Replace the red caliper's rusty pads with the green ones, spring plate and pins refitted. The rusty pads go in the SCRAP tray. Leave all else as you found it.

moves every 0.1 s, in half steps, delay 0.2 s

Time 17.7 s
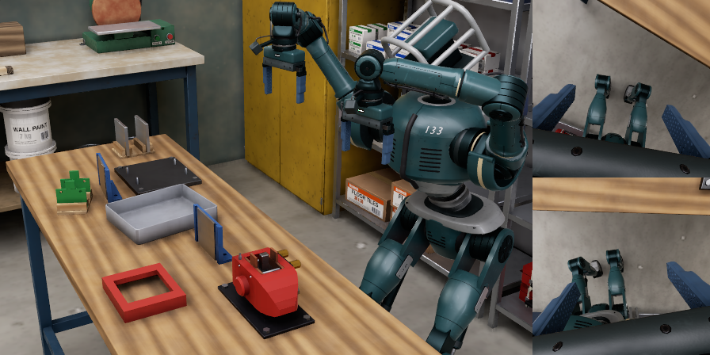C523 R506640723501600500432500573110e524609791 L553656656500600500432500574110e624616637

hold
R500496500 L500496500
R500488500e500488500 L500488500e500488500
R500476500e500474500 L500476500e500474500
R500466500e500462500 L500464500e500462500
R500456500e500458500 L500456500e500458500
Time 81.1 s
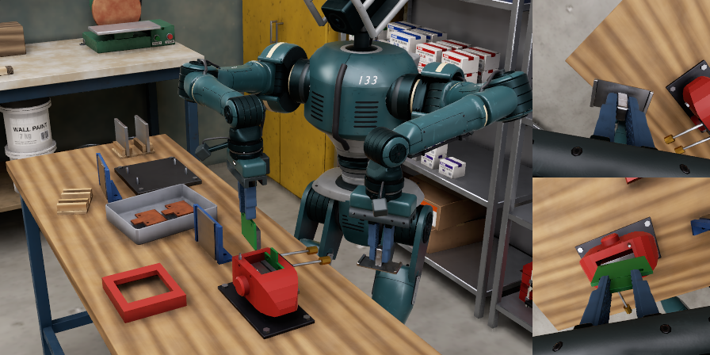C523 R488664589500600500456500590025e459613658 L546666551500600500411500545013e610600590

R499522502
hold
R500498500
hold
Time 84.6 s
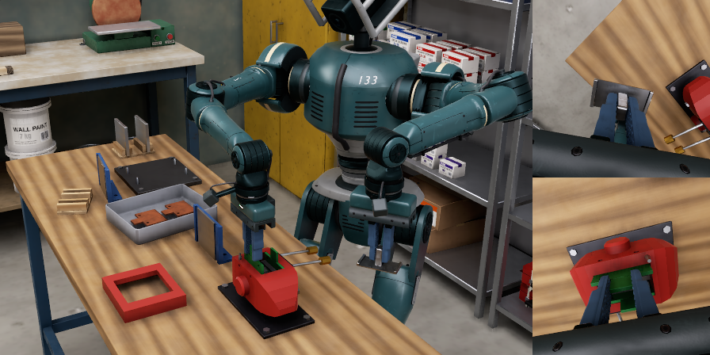C523 R489685587500600501452499587025e460624656 L546666551500600500411500545013e610600590

R499512502
hold
R500502500
hold
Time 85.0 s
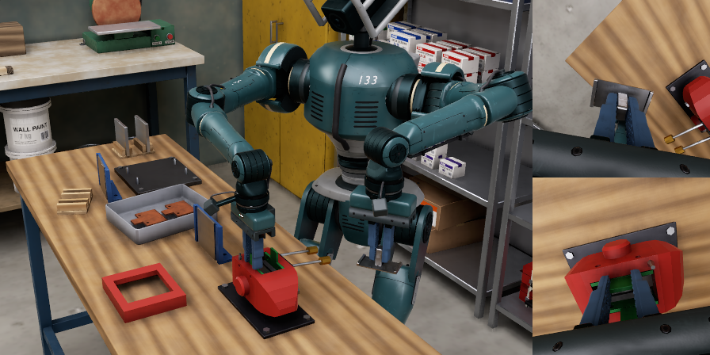C523 R489689587500600501452499587025e460626656 L546666551500600500411500545013e610600590

R500498500
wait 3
R500500500500500500517
hold
hold
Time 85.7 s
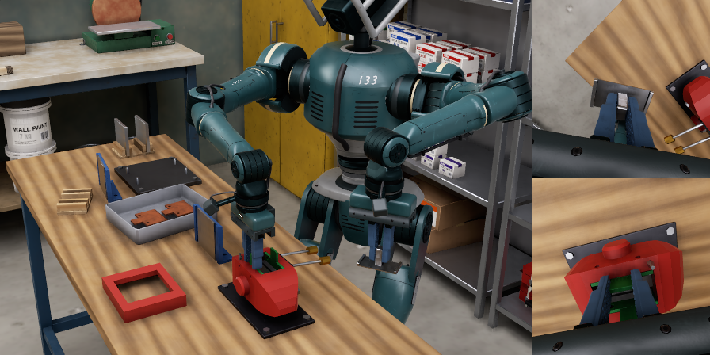C523 R489689587500600501452499588030e460626656 L546666551500600500411500545013e610600590

hold
hold
R500488500
R500470500500500500503 L499500502
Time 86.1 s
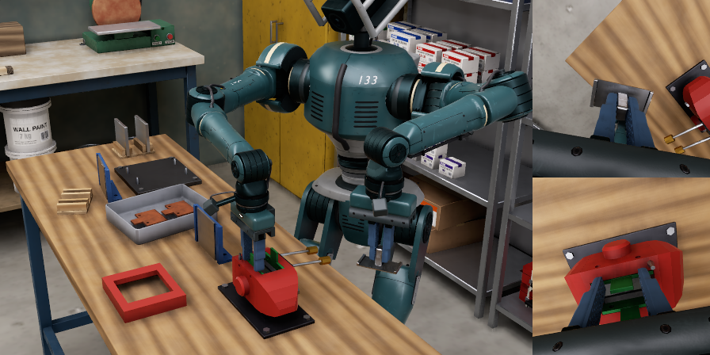C523 R489689587500600501452499587042e460626656 L546666551500600500411500545013e610600590

R497446508 L488500509500504500500
R494426518500500500512 L474500521500510500500
R481434548 L451500538500516500500
R465454584500500500513 L429500554500522500500
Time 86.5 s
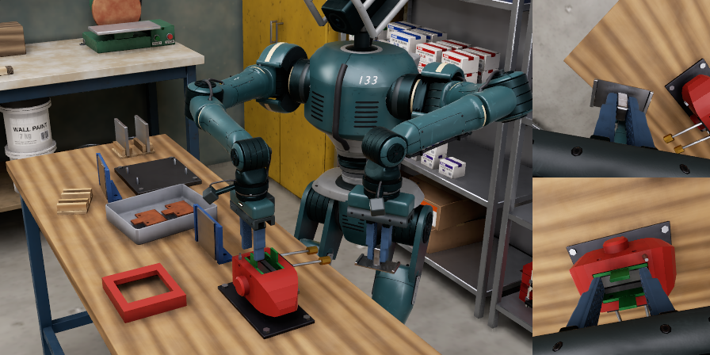C523 R489681588500600501452499588050e459623657 L545666553500600500411500546013e610600590

R456470607 L410500565500528500500
R453474610500500500513 L402500571500532500500e429490504
R456478610 L400502575502534501500e421492508
R455476612500500500512 L400500575502534501500e417496512
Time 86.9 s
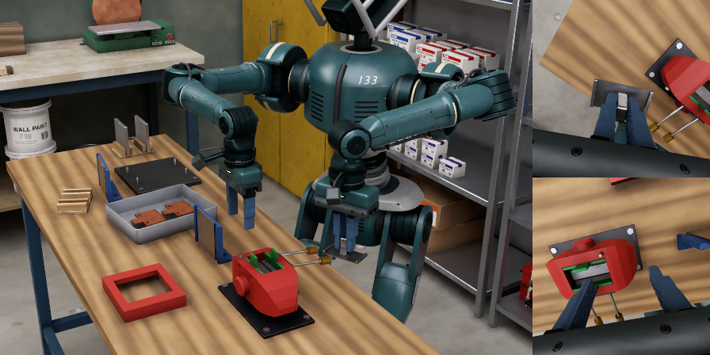C523 R480671609500600501452499588076e441615674 L526666566500600500423500564013e596599590

R455476612 L400502575500534500500e415502515
R455476612501500498512 L401502573499532502500e414504520
R456478613 L413504564499528502500e423508522
R456478613500500500510 L429510554502524501500e434514520
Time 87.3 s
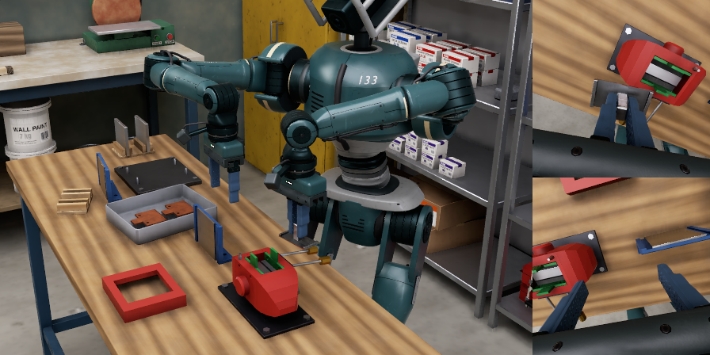C523 R470666632500600500452500588097e429613697 L505667582500600500441500581013e578599593

R458478604 L451522538502518501500e453516515
R462482592503500500503 L473536522500510500500
R472486569 L488542509
R482490547 L497538500
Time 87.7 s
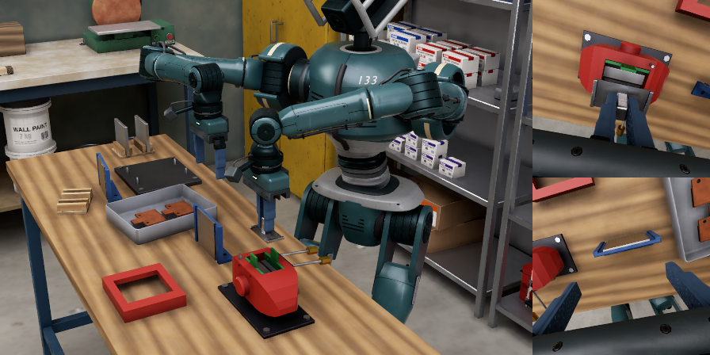C523 R462662652500600499452501588110e425614716 L494670590500600500452500588013e568601596

R490494523 L501524498
R496498509
L500500500
R500502500500500500500 L500500500
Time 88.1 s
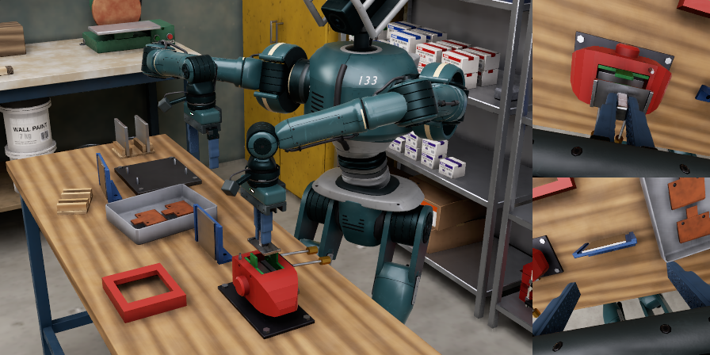C523 R458660661500600500452500588110e425616728 L493677591500600500453500588013e566605596

hold
L500504500
L500508500
L500510500500502500500
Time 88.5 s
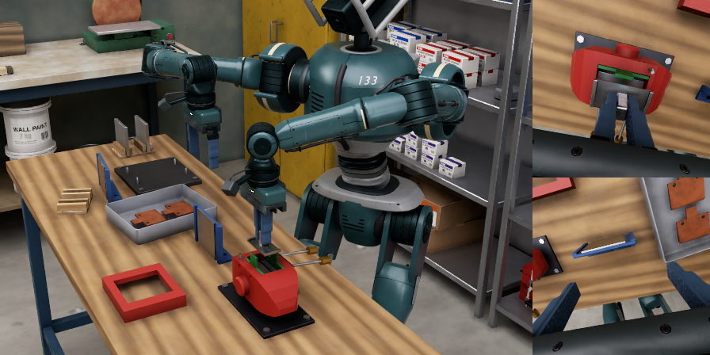C523 R458660661500600500452500588110e425616728 L493677591500600500453500588013e566605596

L500510500
L500510500
L500510500
L500510500
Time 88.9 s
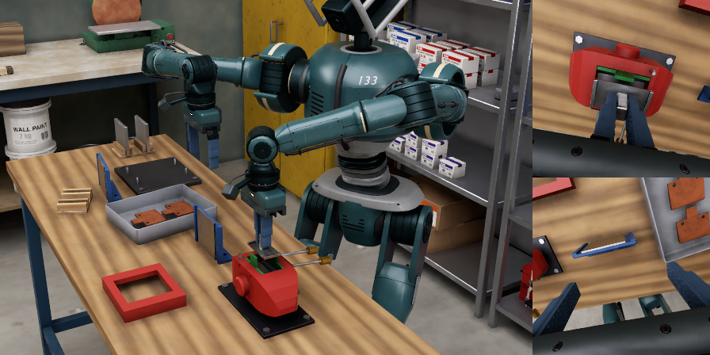C523 R458660661500600500452500588110e425616728 L493679591500600500453500589013e566606595

L500510500
L500510500
L500510500
L500512500
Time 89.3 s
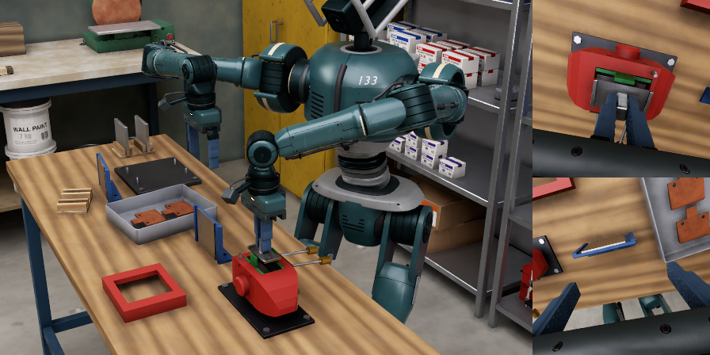C523 R458660661500600500452500588110e425616728 L493682591500600500454500589013e565608595

L500512500
L500510500
L500510500
L500510500
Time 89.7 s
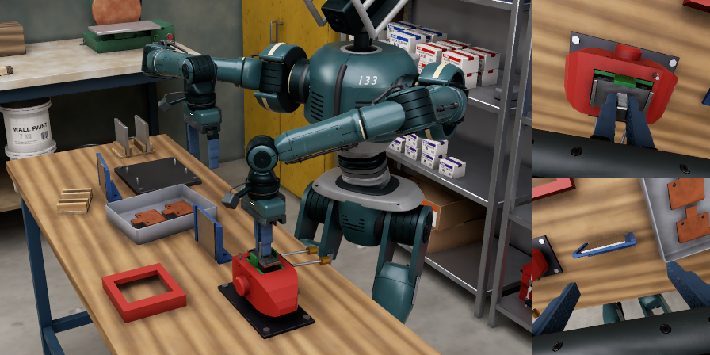C523 R458660661500600500452500588110e425616728 L493684591500600500454500589013e565609595

L500510500
L500510500
L500510500
L500510500
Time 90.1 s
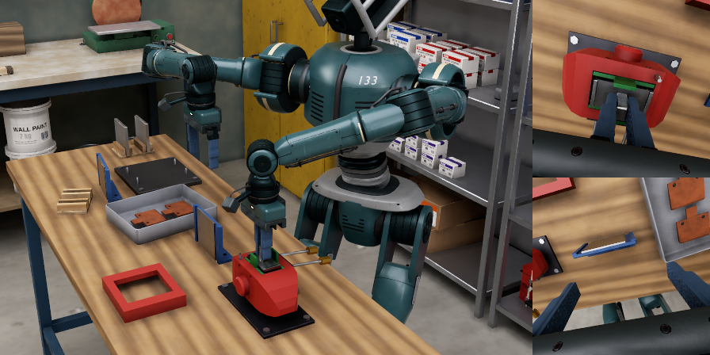C523 R458660661500600500452500588110e425616728 L493686591500600500454500589013e565610595

L500510500
L500506500
L500502500
hold
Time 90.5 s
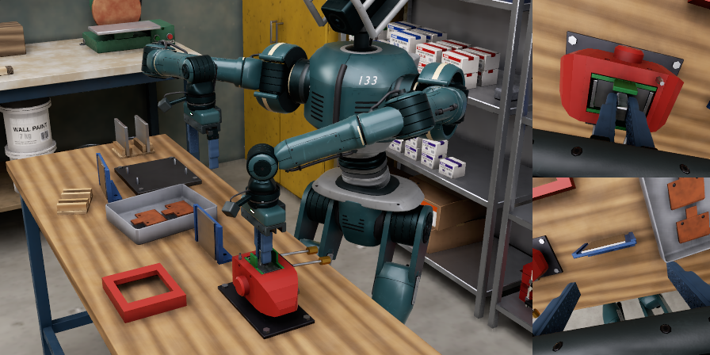C523 R458660661500600500452500588110e425616728 L493688591500600500454500589013e565611595

hold
L500504500
L500508500
L500512500
L500510500500500500519
L500506500
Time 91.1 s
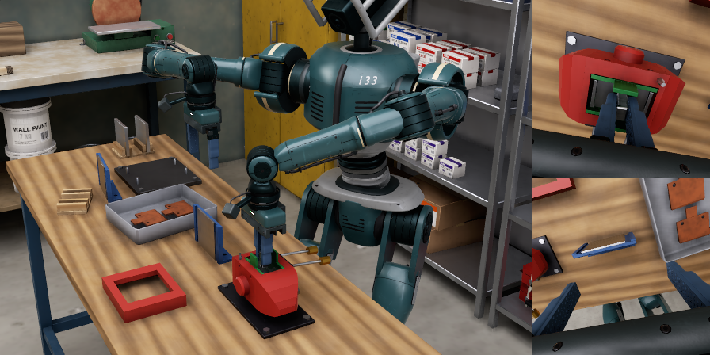C523 R458660661500600500452500588110e425616728 L493690591500600500454500589013e564612595

hold
hold
hold
hold
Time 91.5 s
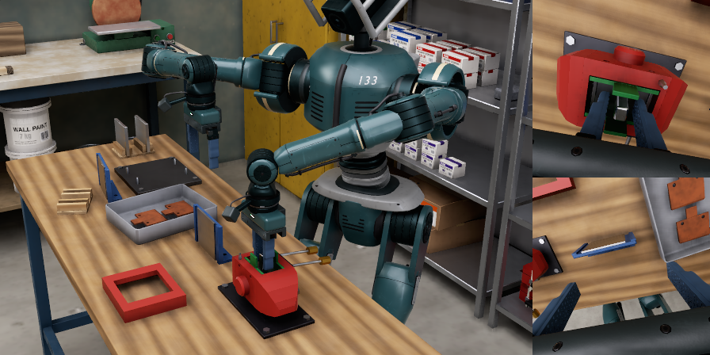C523 R458660661500600500452500588110e425616728 L493691591500600500454500589032e564613595

L500486500
L502468501
L514454511498500503500e521458499
L530452523e538454494
L551474539498500506500e555458487
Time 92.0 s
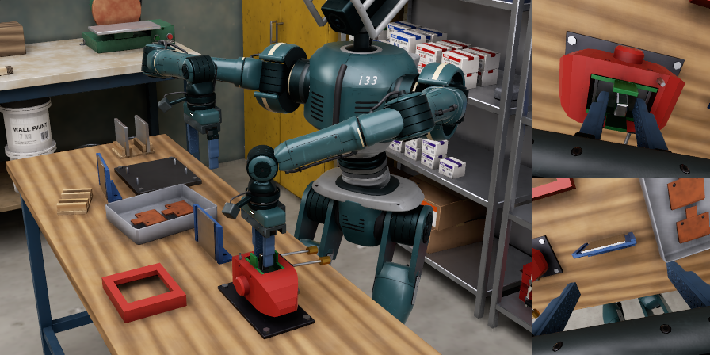C523 R458660661500600500452500588110e425616728 L493687591500600500454500589032e566608594

L565500550496500509500
L573512556496500509500
L573514559497500508500
L569514555497500508500
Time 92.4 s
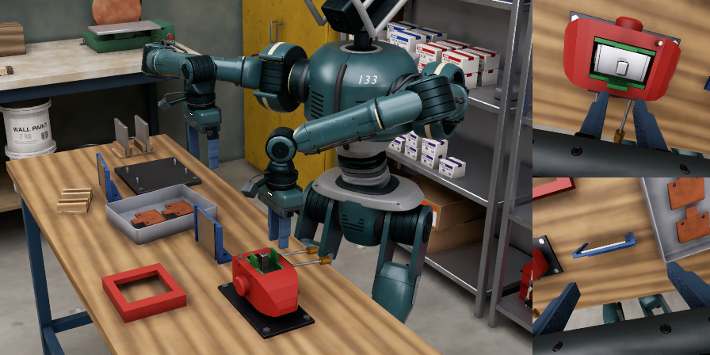C523 R458660661500600500452500588110e425616728 L505683600495600497453500589032e579600592

L563512549497500508503
L548508537498500506500
L532506524e516488502
L513504513500500500500e506492502
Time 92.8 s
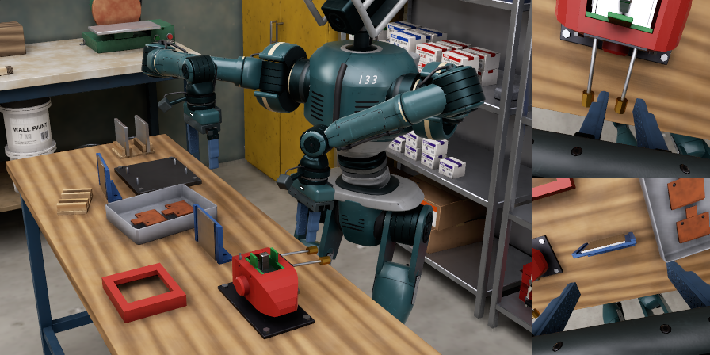C523 R458660661500600500452500588110e425616728 L519685611488599494453500588035e589597591

L504502505e502496501
hold
hold
L498514499
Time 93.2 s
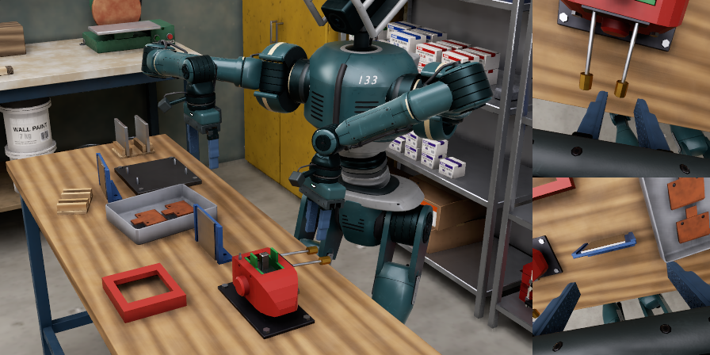C523 R458660661500600500452500588110e425616728 L522686614488599494453500588035e590596591

L497528498501498498500
L497538498
L496540499
L497538500500500497500
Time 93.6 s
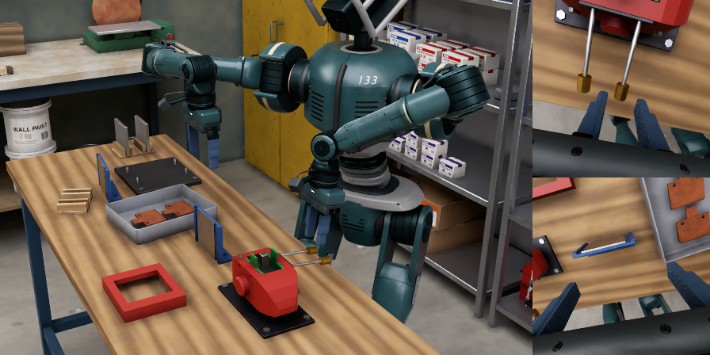C523 R458660661500600500452500588110e425616728 L521691613488599494452500588035e588599590

L497532498500498497500
L498518499
hold
hold
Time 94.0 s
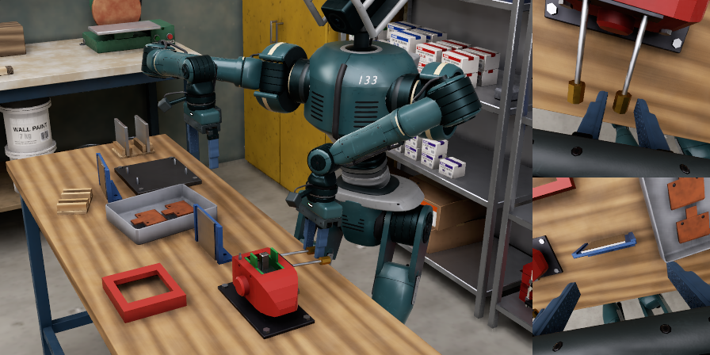C523 R458660661500600500452500588110e425616728 L520697613490599494452500588035e584603590

L500500500500500500465
hold
hold
hold
hold
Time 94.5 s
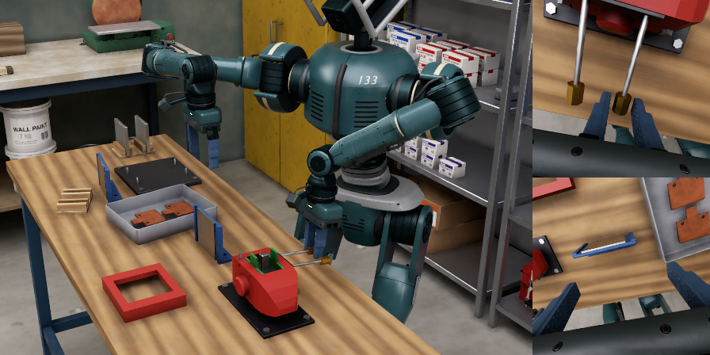C523 R458660661500600500452500588110e425616728 L520697613490599494452500588018e584603590

hold
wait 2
L500492500505502494500
L500484497508502486500
L495484496509502484500
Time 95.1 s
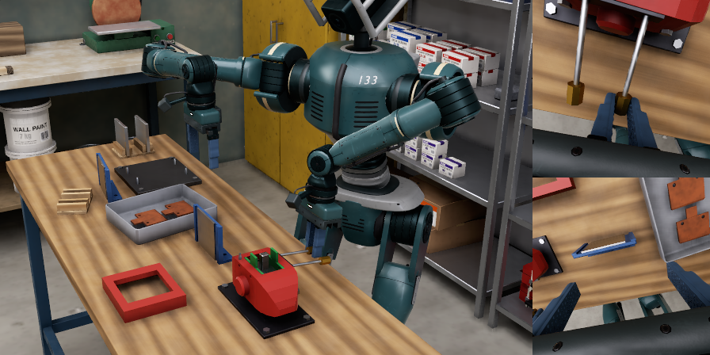C523 R458660661500600500452500588110e425616728 L521697613492600495452500588017e584603590

L491488496506502489500
L489494494
L486498492
L479500489
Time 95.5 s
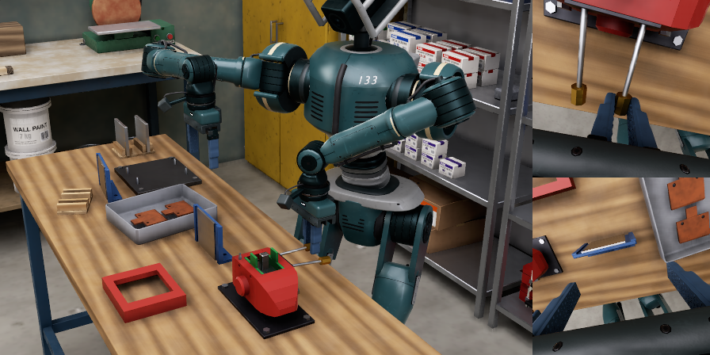C523 R458660661500600500452500588110e425616728 L519694612500600500453500588017e582603590

L473500487
L471500485
L468498483
L466498482
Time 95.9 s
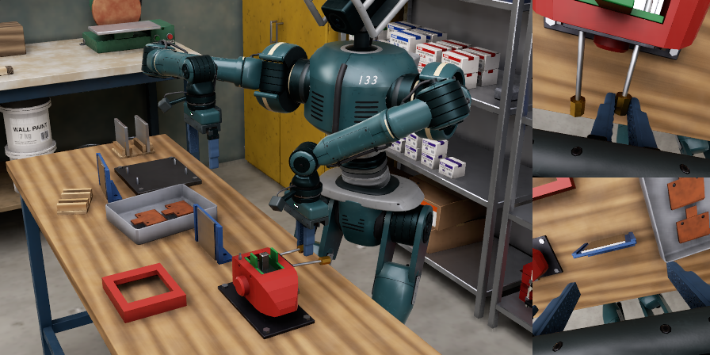C523 R458660661500600500452500588110e425616728 L514694610500600500453500588017e578605591

L460496477e477502507
L457498477
L459498478
L463498479
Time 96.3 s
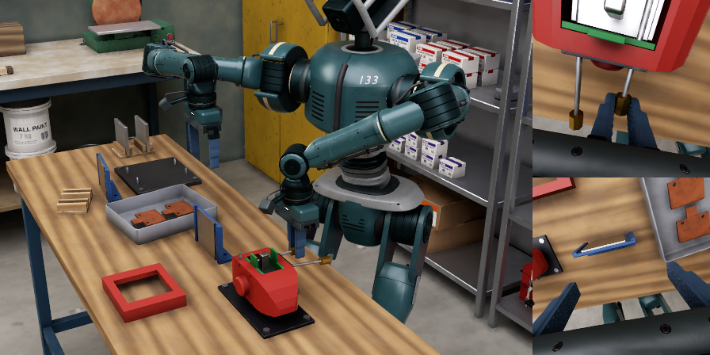C523 R458660661500600500452500588110e425616728 L509694607501600501453500588017e574606592

L466498482
L469498484
L474498485
hold
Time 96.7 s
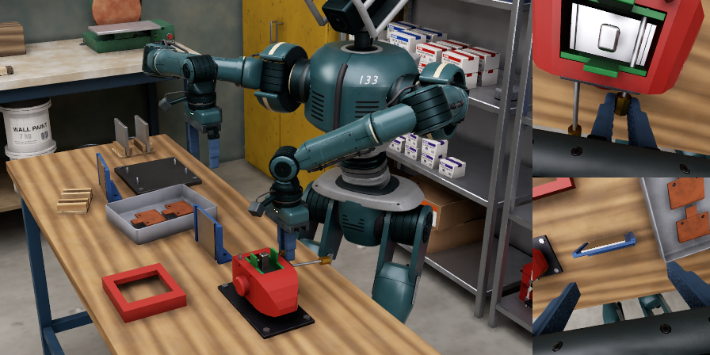C523 R458660661500600500452500588110e425616728 L505695604501600501453500588017e571608592

L486498492
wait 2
L492498497
L497500500498498503516
L499500502
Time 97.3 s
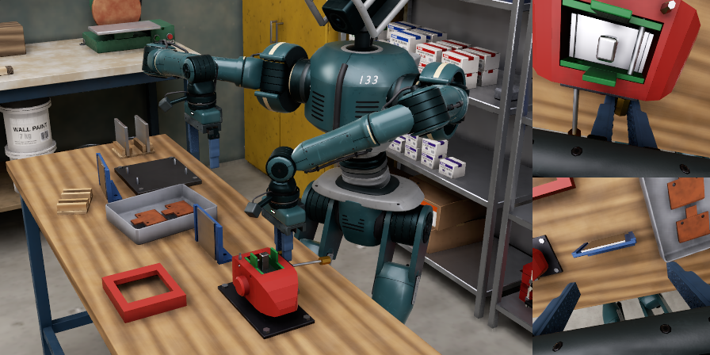C523 R459660661500600500452500588110e425616728 L504695604501600501453500588017e570608593

hold
hold
L501498498
L501484498
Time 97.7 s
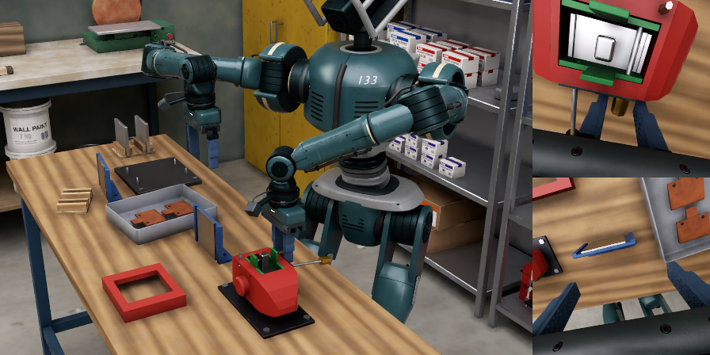C523 R458660661500600500452500588110e425616728 L504695604500600500453500588033e571608592

L506470499
L527464498499502504500
L552470495497500508500
L574484489496500509500e581470486
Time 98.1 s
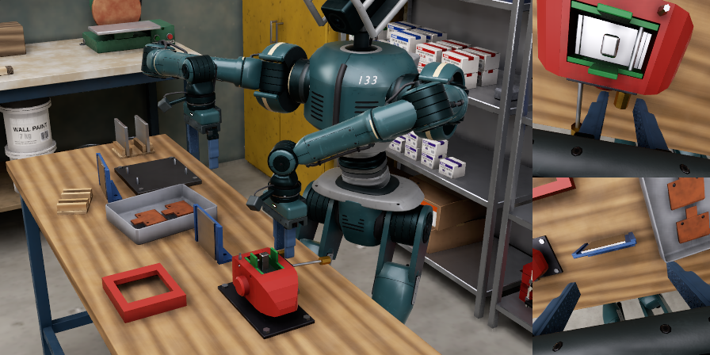C523 R458660661500600500452500588110e425616728 L506689604499600499453500588033e575605592

L584500489494500511500e590478488
L574512492496500509500e577490491
L556518495497500508500
L534526496
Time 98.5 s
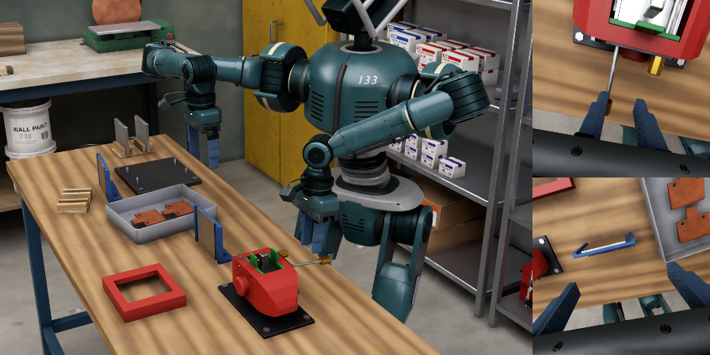C523 R458660661500600500452500588110e425616728 L522688602491600496453500588033e593600589

L517536498
L504538501
L500532500
hold
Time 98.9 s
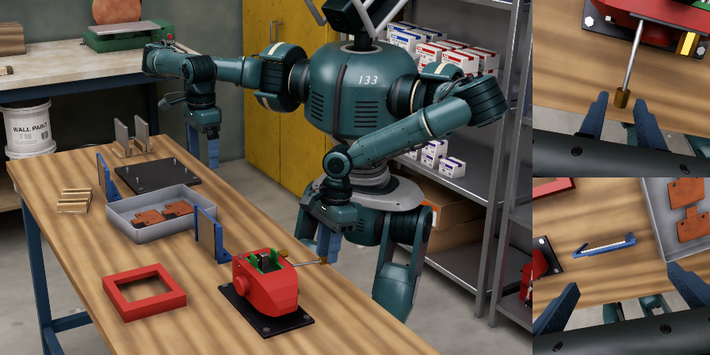C523 R458660661500600500452500588110e425616728 L527695601490599495453500588033e596603588

L498504499
L500500500
L500500500500500500467
hold
hold
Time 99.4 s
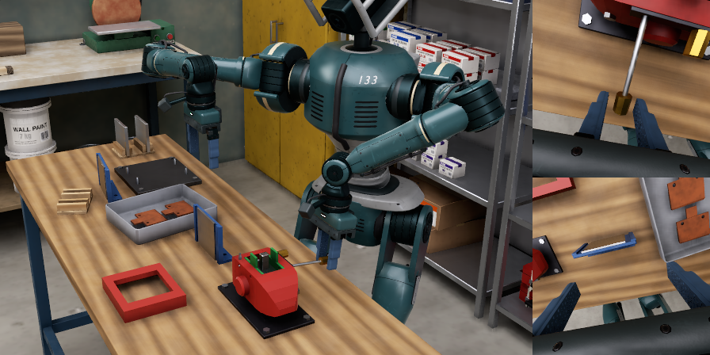C523 R458660661500600500452500588110e425616728 L527697601490599495453500588033e595604588

hold
hold
hold
hold
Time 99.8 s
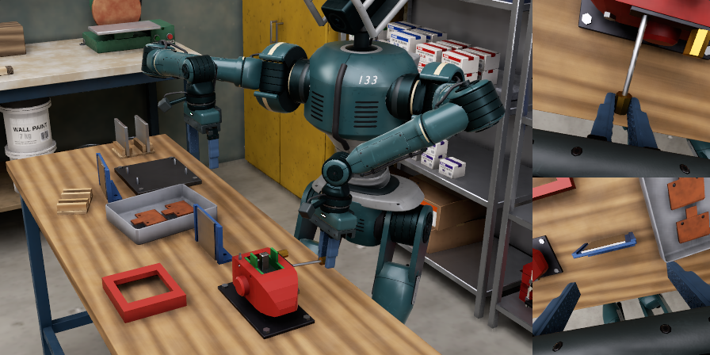C523 R458660661500600500452500588110e425616728 L527697601490599495453500588017e595604588

hold
L500492500503500492500
L498486499507500485500
L494484498507500485500
L492488497506500489500
L489494494
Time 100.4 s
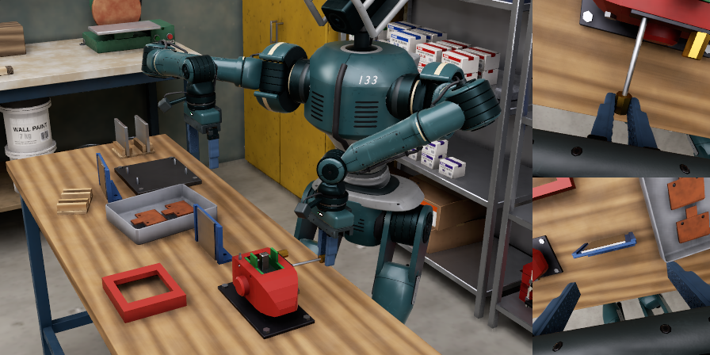C523 R458660661500600500452500588110e425616728 L526695601498600498453500588017e592604588

L484498491501500498500
L479500489
L474500488
L471500485
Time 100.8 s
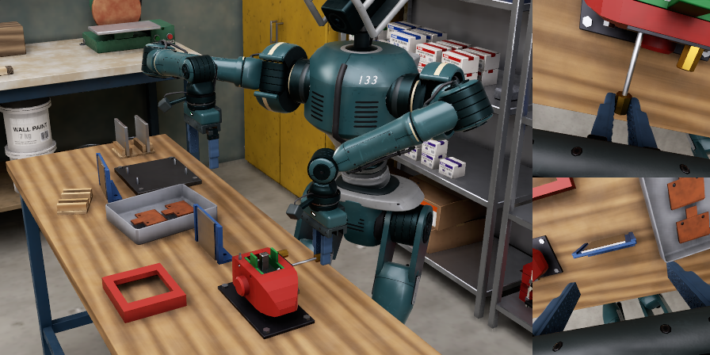C523 R458660661500600500452500588110e425616728 L523694599500600500453500588017e589605588

L468498483
L466498482
L458496476
L455496476
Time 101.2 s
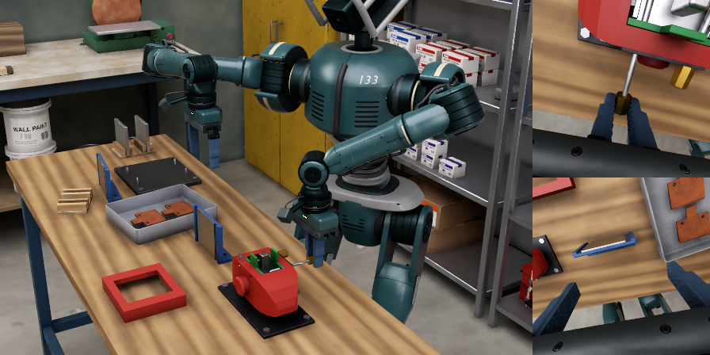C523 R459660661500600500452500588110e425616728 L519695597502600501453500588017e584607589

L459496478e475502506
L463496479e478500506
L466496482
L469498484
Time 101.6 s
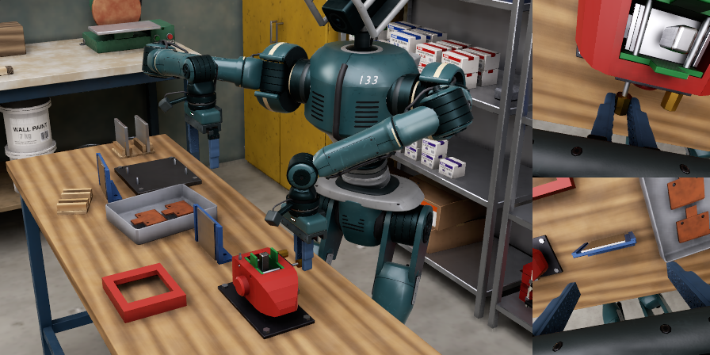C523 R459660661500600500452500588110e425616728 L513695594502600501453500588017e581608589

L472498484
hold
L484496491
hold
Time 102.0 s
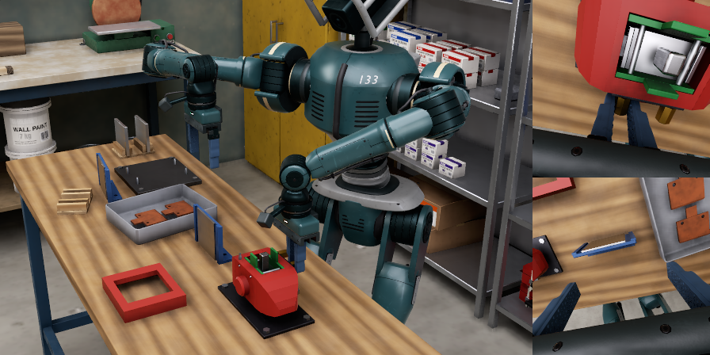C523 R459660661500600500452500588110e425616728 L510695593502600501453500588017e577609590

hold
L492498497
L497500500498500506516
L499500502
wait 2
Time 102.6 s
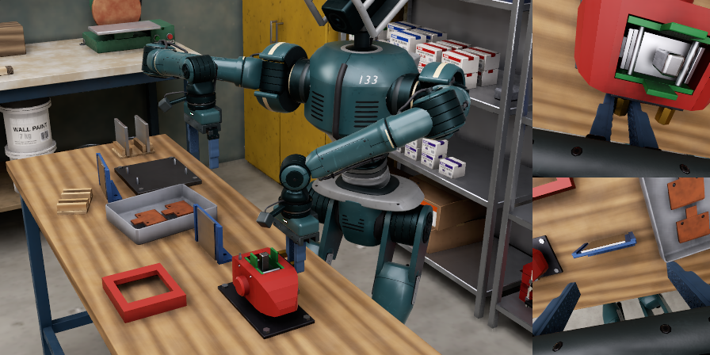C523 R458660661500600500452500588110e425616728 L509694593501600500453500588023e578609590

L500498500
L500482500
L500460500500500500503
L501434498
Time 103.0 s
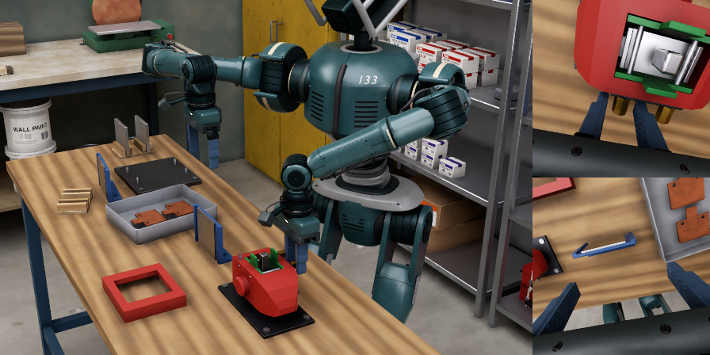C523 R458660661500600500452500588110e425616728 L510694593500600500453500588033e579608590

L504416501500500500512
L514414501e528452509
L526426502500498500517
L535448504
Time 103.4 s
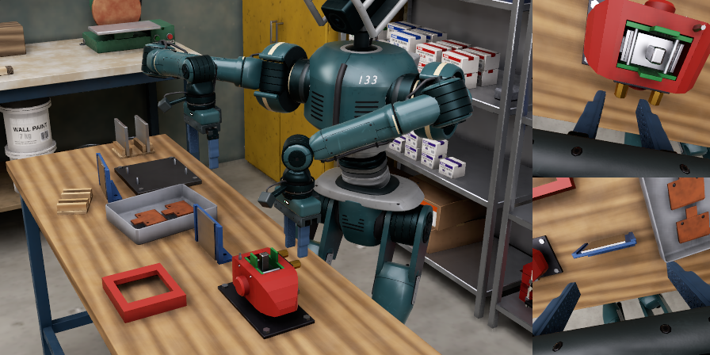C523 R458660661500600500452500588110e425616728 L511679593499600500453500588047e583600591

L538464506501500498518
L539474505501500498500
L538476504500498500518
L538478504
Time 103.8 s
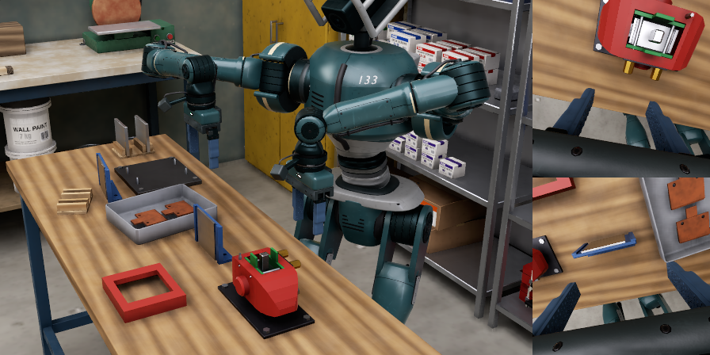C523 R458660661500600500452500588110e425616728 L518669594500600500452500588074e592595592

L539478505500498500518
L539478505
L538478504501498498513
L532480504e532488507
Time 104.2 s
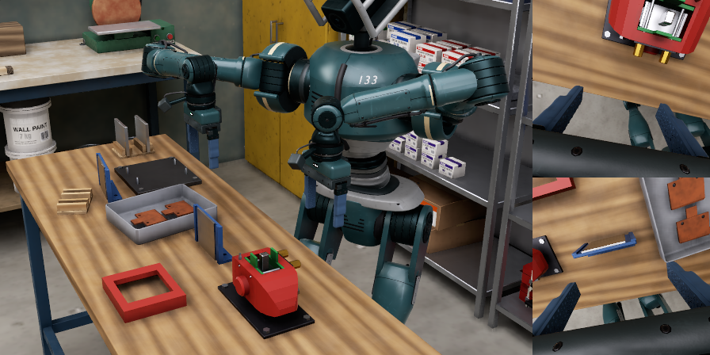C523 R458660661500600500452500588110e425616728 L526664595499600500451500587101e601592592

L525486504e527488508
L514492501
L506498499
hold
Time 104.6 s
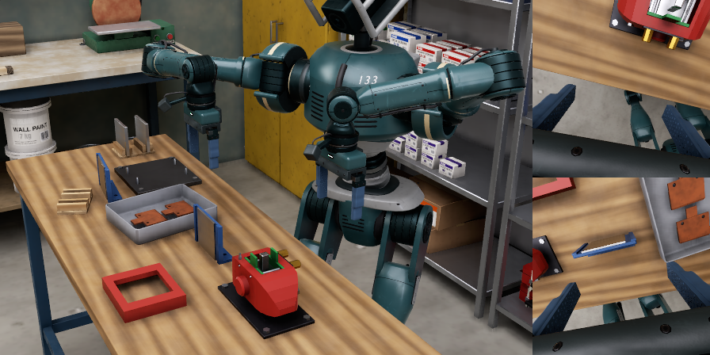C523 R458660661500600500452500588110e425616728 L533660595500600500451500587110e607591594

hold
hold
hold
hold
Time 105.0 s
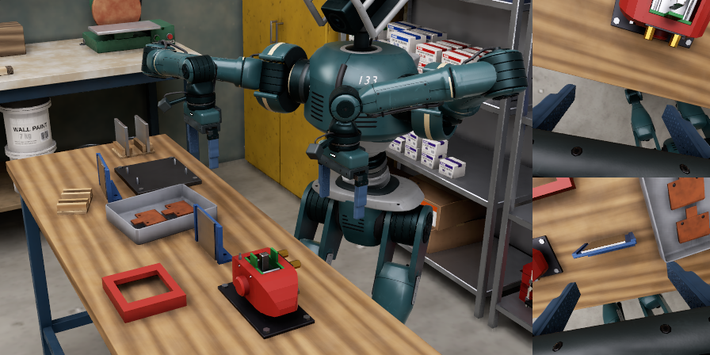C523 R458660661500600500452500588110e425616728 L533660595500600500451500587110e607591594

hold
hold
hold
hold
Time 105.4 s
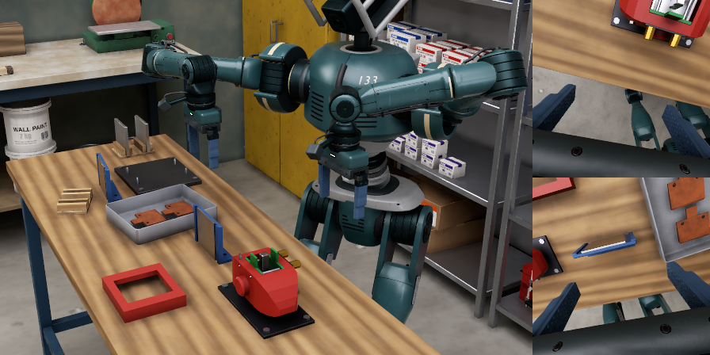C523 R458660661500600500452500588110e425616728 L533660595500600500451500587110e607591594

done
